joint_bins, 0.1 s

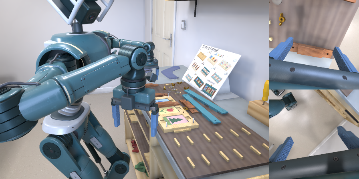R joints 91 86 -75 133 -79 101 -22, 299 -331 194, 0 1 -100, 94 -34 0, 110. L joints 110 101 -114 123 -96 87 -48, 300 438 90, 0 0 -100, -95 -32 0, 99. Torso joints 378. Base. Camera 368 -844 515, -12 92 -36, 99 12 -2

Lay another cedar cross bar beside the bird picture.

128 128 128 128 128 128 128 255 131 134 125 123 125 128 118 228 128 128 128 128
